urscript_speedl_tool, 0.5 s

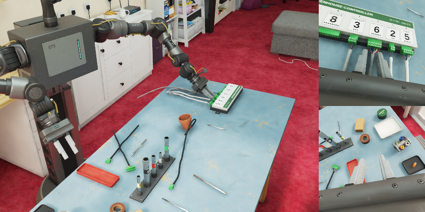R -345 766 927, 52 71 -48, -68 0 -74, 33. L 289 940 1645, 69 62 -38, -49 0 -87, 22. Base. Camera 966, -1 52 85, 100 2 0

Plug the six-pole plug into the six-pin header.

speedl(in_tool([0.000, 0.000, 0.000, 0.00, 0.00, 0.00]), a=5) # right
rq_move(179) # right
speedl(in_tool([0.000, 0.002, 0.002, 0.00, 0.00, 0.00]), a=5) # left
rq_move(165) # left
set_base([0.000, 0.000, 0.000])
